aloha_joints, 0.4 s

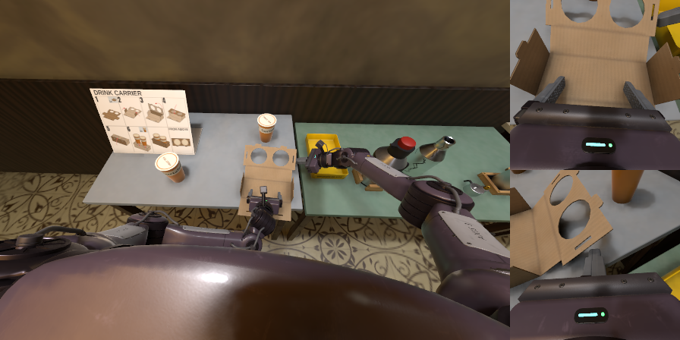R joints 57 27 -89 40 -26 39 -141, 634 -122 25, 27 77 -57, 95 -32 1, 0. L joints 24 19 -93 89 62 -57 -142, 446 8 17, 79 2 -62, 2 -100 0, 110. Torso joints 832. Base. Camera 121 8 709, 54 7 -84, 13 -99 0
[0.415, 0.328, -1.630, 1.549, 1.079, -0.988, -2.484, 1.00, 0.991, 0.470, -1.553, 0.700, -0.460, 0.677, -2.465, 0.00, 0.832, 0.000, 0.000, 0.000]

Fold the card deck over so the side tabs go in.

[0.402, 0.338, -1.612, 1.542, 1.026, -0.991, -2.453, 1.00, 1.014, 0.595, -1.499, 0.986, -0.497, 0.525, -2.409, 0.00, 0.831, 0.000, 0.000, 0.000]
